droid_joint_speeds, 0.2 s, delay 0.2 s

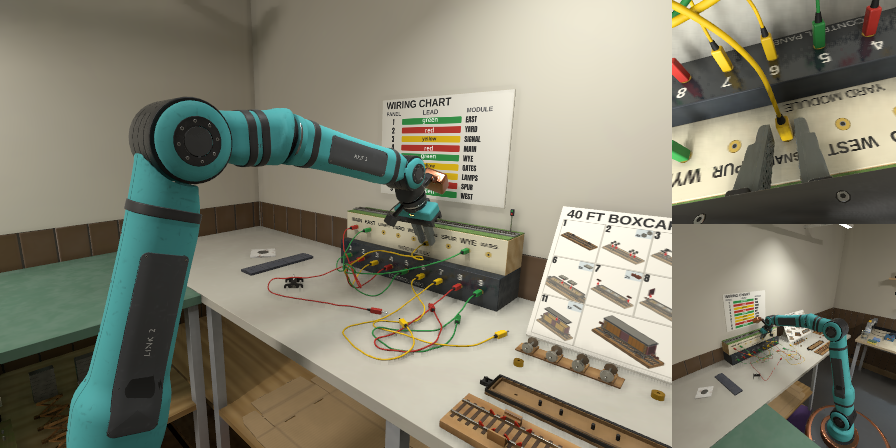R joints 34 11 92 1 46 -1, 743 -455 143, 44 -28 -85, 54 84 0, 21. Camera -335 -447 417, 95 22 -21, 22 -97 0

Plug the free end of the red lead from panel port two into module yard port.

[-0.02, -0.19, 0.12, -0.11, 0.01, 0.21, 0.81]
